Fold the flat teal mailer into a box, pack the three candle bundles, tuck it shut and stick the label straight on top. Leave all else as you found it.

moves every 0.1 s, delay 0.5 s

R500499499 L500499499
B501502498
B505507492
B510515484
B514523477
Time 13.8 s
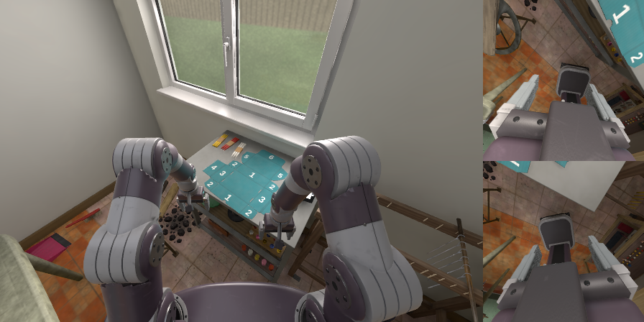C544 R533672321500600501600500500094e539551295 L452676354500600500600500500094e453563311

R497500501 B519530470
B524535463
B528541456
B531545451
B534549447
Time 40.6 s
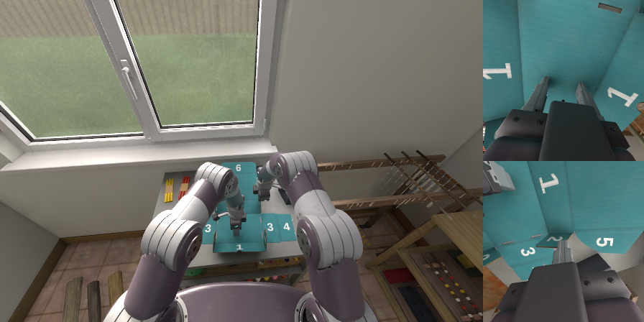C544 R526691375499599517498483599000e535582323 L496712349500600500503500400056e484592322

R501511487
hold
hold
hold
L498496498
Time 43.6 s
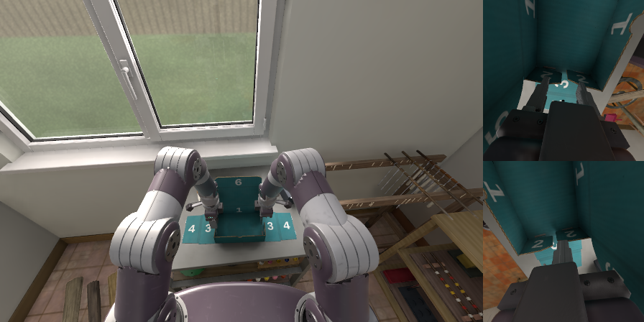C544 R527691356499599514497486599000e534574316 L471695350501600500502500400055e465576319

R509498498498514501540 L500508497
R520498496495528502540 L501508498
R527498495493537502540 L501508499
R532499495492543502519
R536502496494543502500
R539504497496541502500
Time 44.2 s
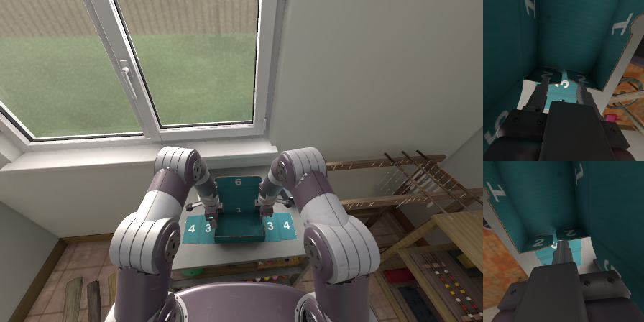C544 R527691356499599514498486599000e535573315 L471695350501600501502501400055e465576319

R542508499497537501500
R545511500499534500500
R547513501500533499500
R546515502500533499500
R540524501500527499500
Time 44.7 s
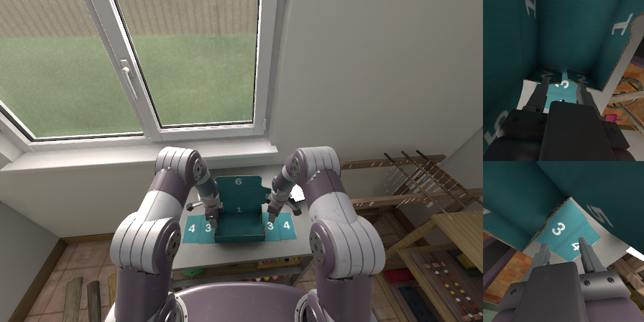C544 R542691354500600503562498579058e544574318 L472695351500600501502501400055e466576320

R532531501500520499500
R520530501500511499500
R509525501
R502519500
R499514500
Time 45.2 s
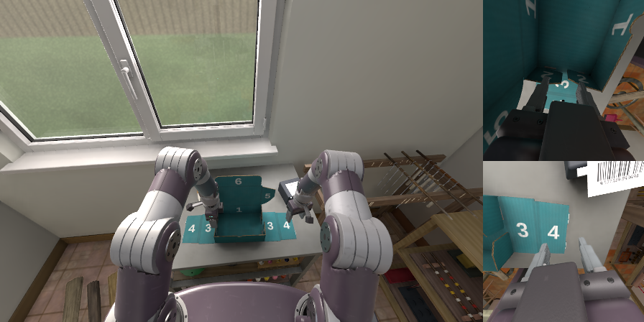C544 R566697354499600500597501523058e561580320 L471695351500600501502501400055e465576320

R499507500
hold
R499502500500500500500
hold
hold
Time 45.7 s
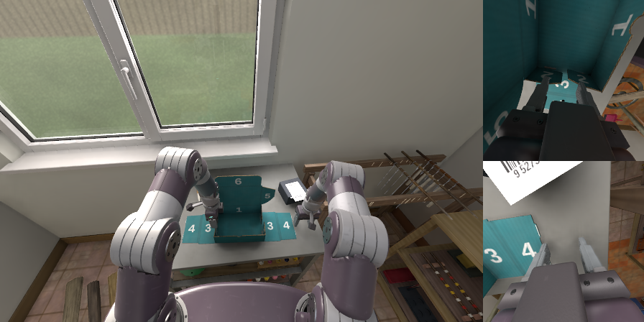C544 R576712354499600500600501503058e568592324 L471695351500600501502501400055e465576320

R495502499
R492501498
R492499498
R495497498
R495492499
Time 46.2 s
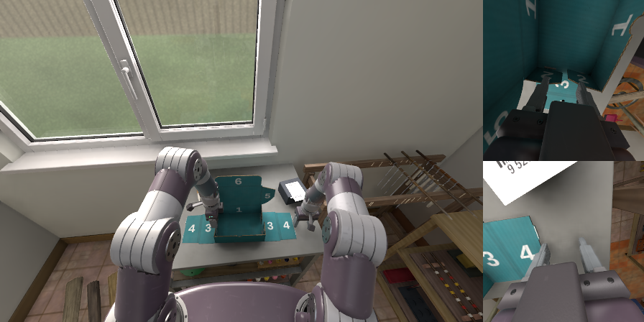C544 R576713354500600500600500503058e568594324 L472695351500600501502501400055e465576320

R494485499
R491475499
R488467499
R483462499
R477460499
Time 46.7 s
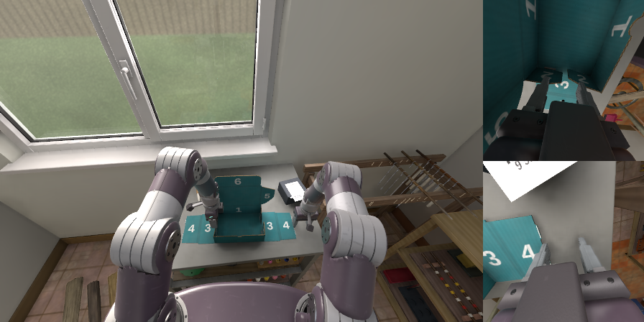C544 R575712354500600501600500503057e566593324 L471695351500600501502501400055e465576320

R470462499
R471467499
R494483500
R521503501
R532523501
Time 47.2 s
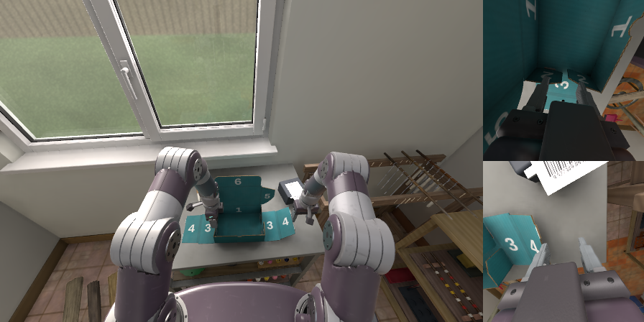C544 R570696353500600501600500503058e563581320 L471695351500600501502501400055e465576320

R530537501
R521544501
R512543500
R505527500
R501509500
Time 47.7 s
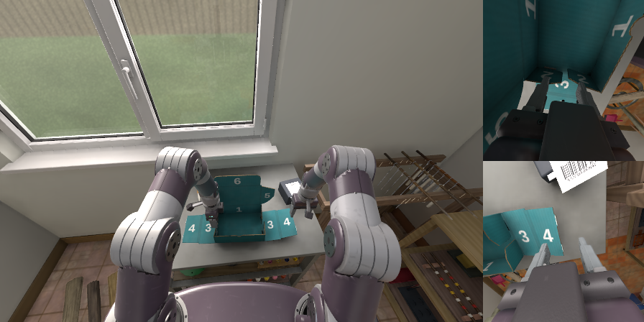C544 R569688353500600500600500503058e560572316 L472695351501600501502501400055e466576320

hold
hold
hold
hold
R498500501
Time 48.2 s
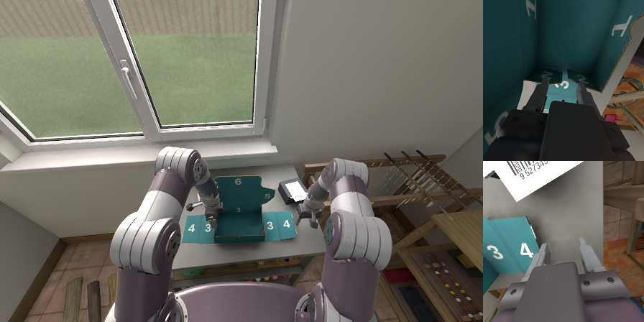C544 R577707353499600500600501503058e568588322 L471695351500600501502501400055e465576320

hold
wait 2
R498509499
R495517498
R492513499
R490504500
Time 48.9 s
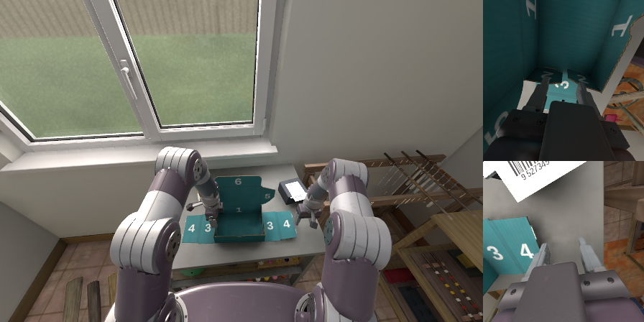C544 R577707354500600500600500503058e568589322 L471695351500600501502501400055e465576320

R492495499
R492488499
R488480499
R484475498499500501500
R479476498499500508500
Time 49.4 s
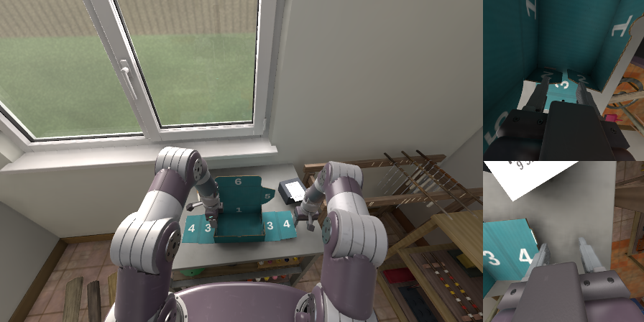C544 R575712353500600500600500503058e567592324 L471695351500600501502501400055e465576320

R475479498499500516500
R471484498499500520500
R466488499499500520500
R462493499499500520500
R460497499500500521500
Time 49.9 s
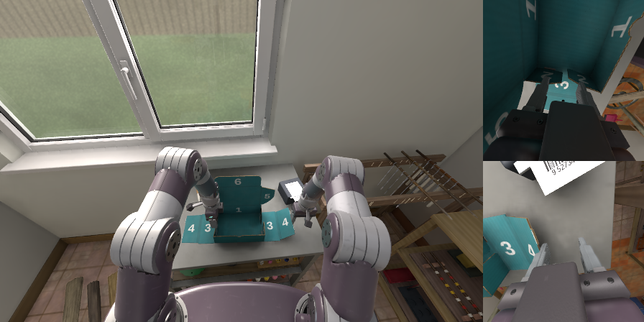C544 R570703353498600500600502503058e563585322 L471695351500600501502501400055e465576320

R459501499500500521500
R461502499499500520500
R464500499499500516500
R466498498500500511500
R468498498
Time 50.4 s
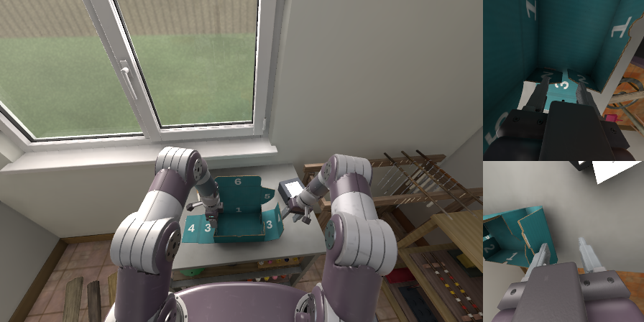C544 R553696353464593499593536503058e565582320 L471695351500600501502501400055e465576320

R470500498500499500500
R472502498500499496500
R475504499500500492500
R484509499500500487500
R493514499500500483500
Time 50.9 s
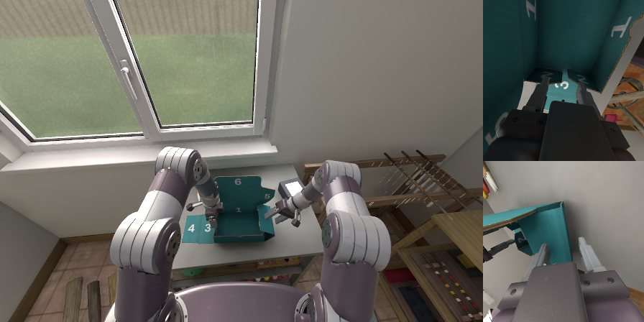C544 R534696352439580499579561502058e563589322 L471695351500600501502501400055e465576320

R498516500500500481500
R500516500500499481500
R503515500501499480500
R506515500501500479500
R509514500501500480500
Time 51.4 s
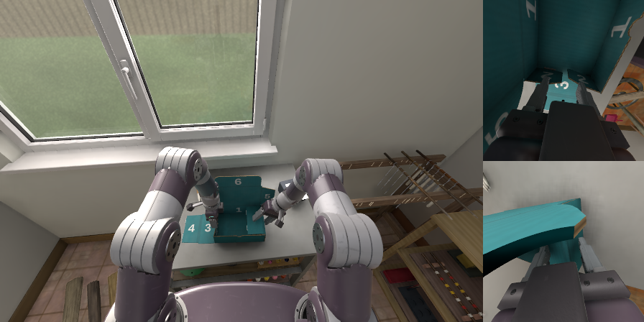C544 R523699352452588499588548503058e551587322 L472695351500600501502501400055e465576320

R510512500501500482500
R507506501501500488500
hold
R501500500
L499508498
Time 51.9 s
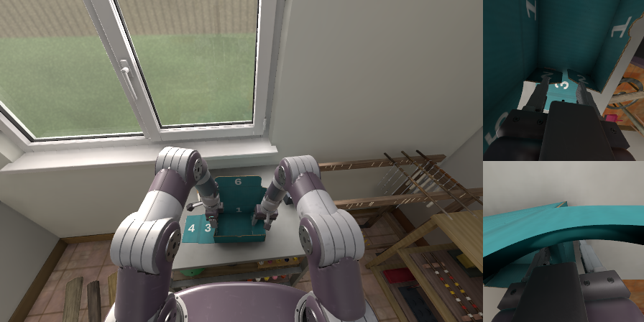C544 R524707352486599499599514503058e538587324 L472695351500600501502501400055e466576320

R500500500500500499460
R501499500500500499460
R502498500500500500460
R504498500500499500471
R502500500500498498500
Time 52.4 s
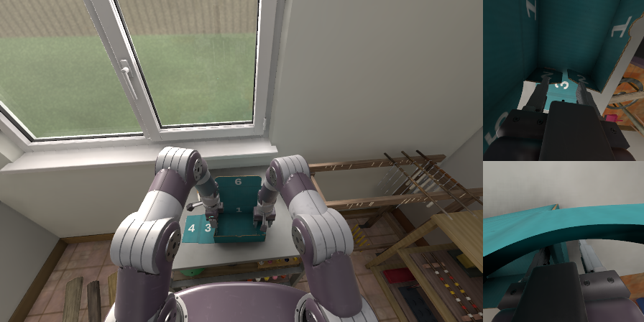C544 R527710352499600500600501503058e533588326 L472695351500600501502501400055e466576320

R501499500500501498500
R501499500500503499500
R501499500
R501499500500499500500
hold
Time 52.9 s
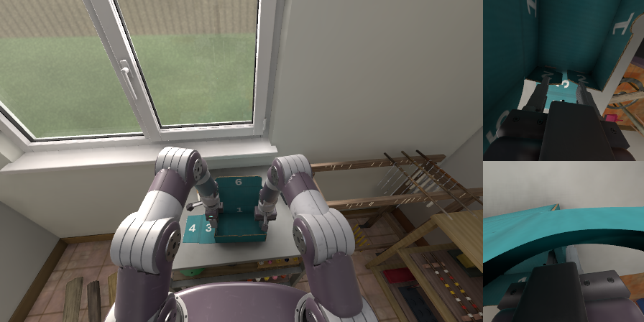C544 R527709352499600500600501504013e533588326 L471695351500600501502501400055e465576320

hold
R500504500499500501506
R500508499
R500509499500500500500
R500511499
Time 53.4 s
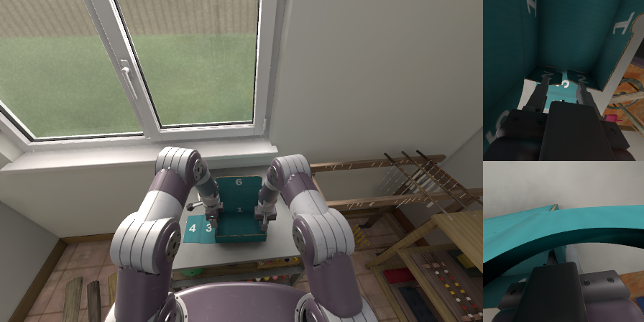C544 R528709352501600501600499503013e533587325 L472695351500600501502501400055e466576320

R500512499
R500511499
hold
R500511499499500500500
hold
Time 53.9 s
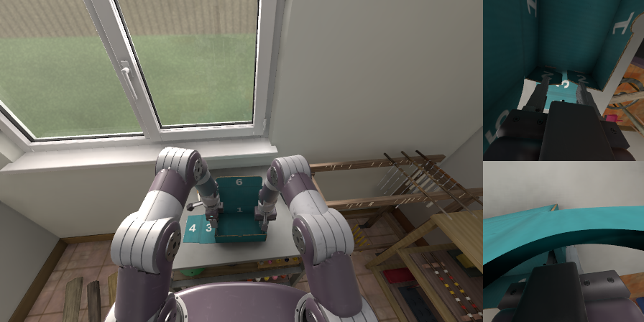C544 R528710353500600500600500503014e534588327 L472695352500600501502501400055e466576321

hold
R500506499499500500540
R500501499499500500540
R499498500499500500540
R499488500500500500514
R499466499
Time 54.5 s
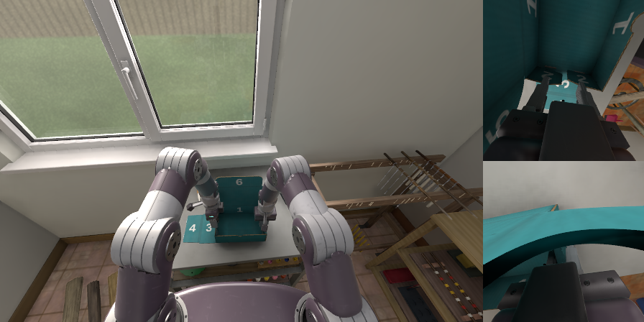C544 R528710353500600501600500503013e533589327 L472695352501600501502501400055e466576321

R500447499500497500500
R500459499500485500500
R500482500499471500500
R499494501499461500500
R499495501499457500500
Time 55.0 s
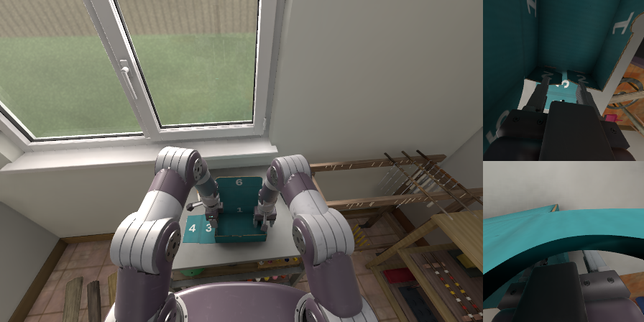C544 R528708352500600500600500503066e533587325 L472695351500600501502501400055e465576320

R499496500499456499500
R499498499499455499500
R499501499499455498500
R499502500499456497500
R499502500499459496500
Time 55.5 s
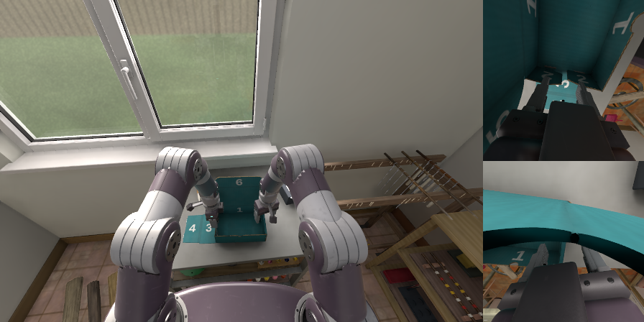C544 R528692352500600500591500541066e535574319 L472695351500600501502501400055e465576320

R499502500499464497500
R499505499499479498500
R500508499
R500510500
R500511500
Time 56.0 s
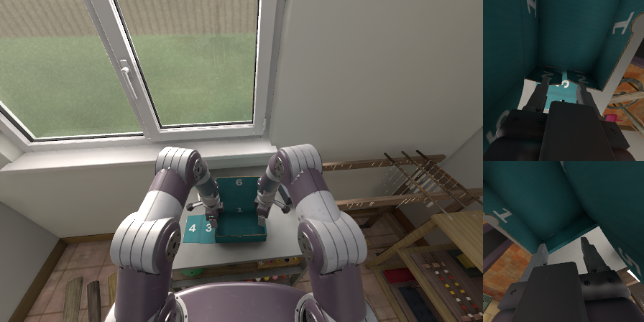C544 R527692352504600500530499595066e533574319 L472695351500600501502501400055e465576320

R500511500
hold
hold
hold
L499497497499501501503
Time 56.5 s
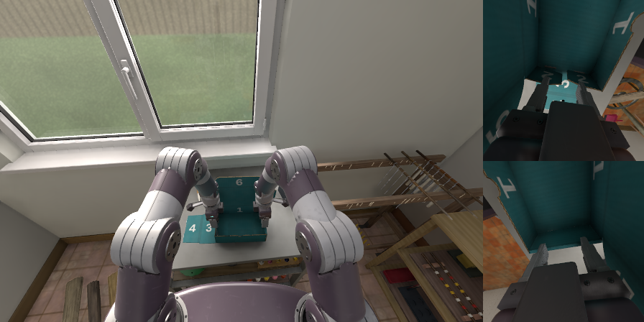C544 R527694352507600501496500600066e532576320 L472695351500600501502501400055e466576320

L498488497499498501500
L491488499500486500500
L482493499500473500500
L475497499499463500500
L471498499499457500500
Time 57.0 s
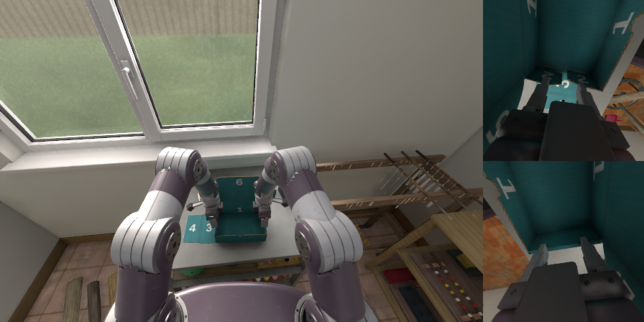C544 R527694353507600501496499600066e531576321 L472695352501600501502501400055e466576321

L466500499500456500500
L462503499500459501500
L458507499500462501500
L455511499500465501500
L453514499500466500500
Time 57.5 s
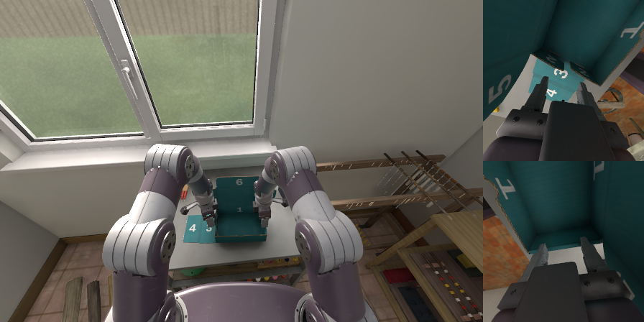C544 R527694352508600501496499600066e532576320 L465691350500600500537500407058e461572319

L454516499500467500500
L460523500500472501500
L468531500500479501500
L480531500500489501500
L491526501500497501500
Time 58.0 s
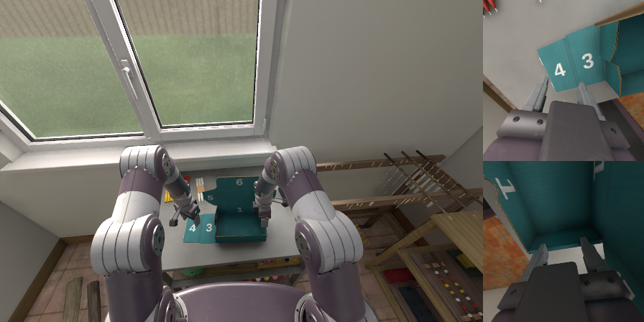C544 R527694352508600501496499600066e532576320 L443693349500600501591500459058e446574319

L498520501
L500514500
L501507500
L501503501
hold
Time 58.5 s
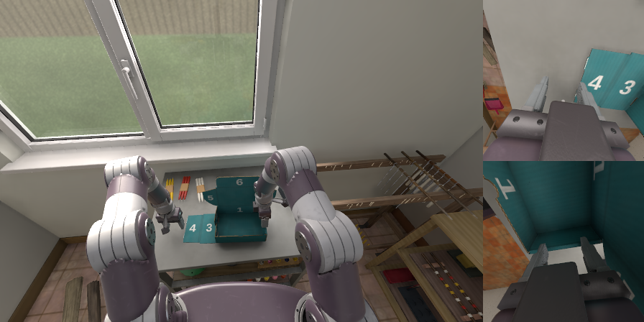C544 R528694352508600501496499600066e532576320 L424707348501600500600499503058e432586322

hold
L507502502
L511501503
L510499503
L505497503
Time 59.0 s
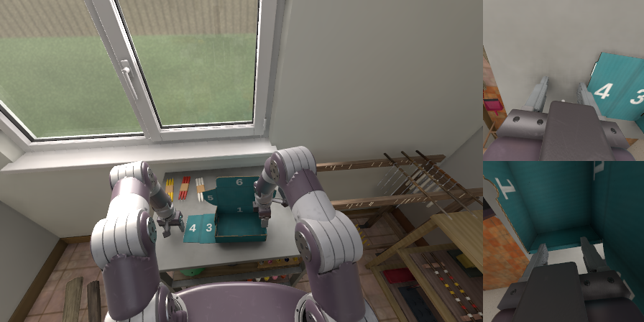C544 R527694353508600501496499600066e532576321 L422713349500600501600500503058e431591324

L505492502
L506485502
L508475501
L511467502
L517462502
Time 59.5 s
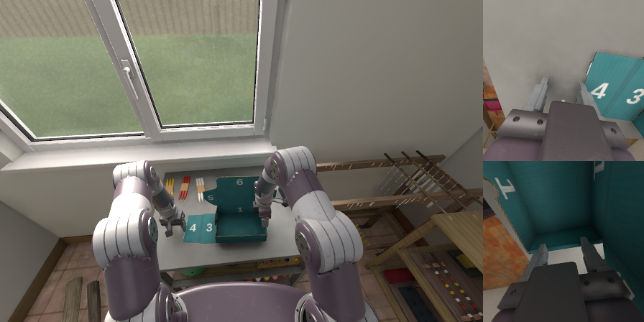C544 R528694352508600501497499600066e532576320 L425712349500600500600500503057e433591324

L523460502
L529462502
L529468502
L506484502
L479503501
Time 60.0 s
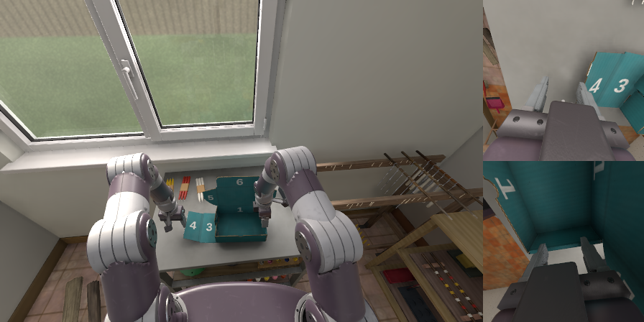C544 R528694353508600501497499600066e532576320 L428700349499600501600501503057e436582321

L467523500
L470537500
L479544500
L488544500
L495528500
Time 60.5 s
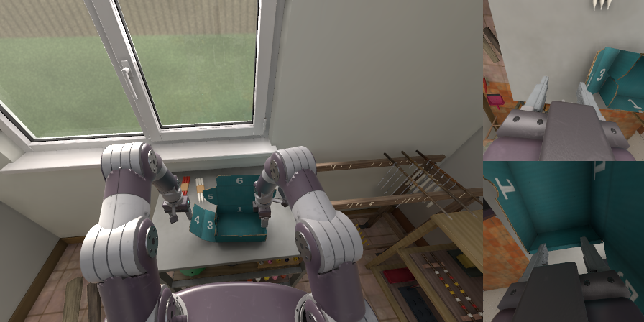C544 R527694353507600501497499600066e531576320 L435686349500600501600500503058e442569315

hold
hold
hold
hold
hold
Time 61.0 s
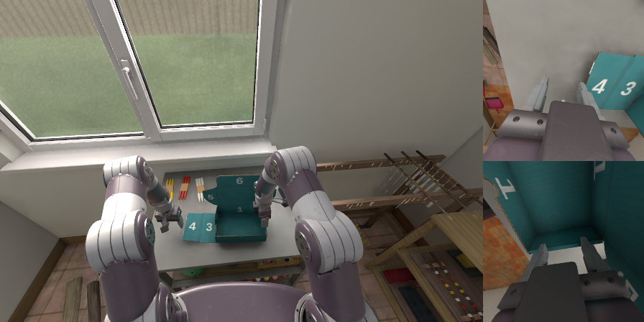C544 R528694352508600501497499600066e532576320 L423706349501600500600499503058e432584321

L501500502
L501501503
L501501503
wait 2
L502501501
L503509502
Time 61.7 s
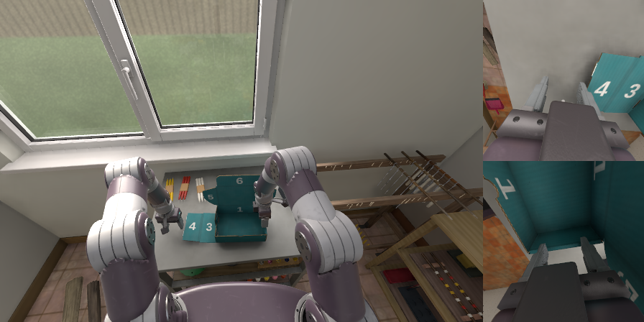C544 R527694352508600501497499600066e532576320 L423706349500600501600500503058e432586322

L505517502500501500500
L508513502
L510504502
L508495501
L508488500
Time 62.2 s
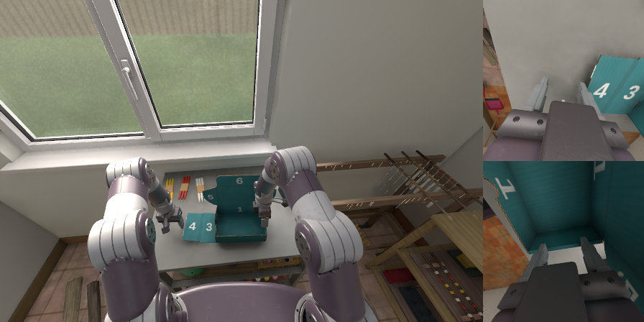C544 R527694352508600501497499600066e532576320 L423707350500600501600500503058e432587322

L512481500
L517476500499500499500
L521476500499500492500
L524480500500500484500
L529485501500500481500
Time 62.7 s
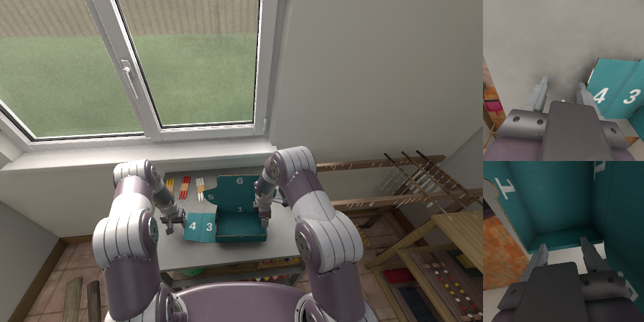C544 R528694352508600501497499600066e532576320 L426710351500600501600500502057e434590324

L533489501500500480500
L537493502501500480500
L539497502501500479500
L540502502500500479500
L539503502500500480500
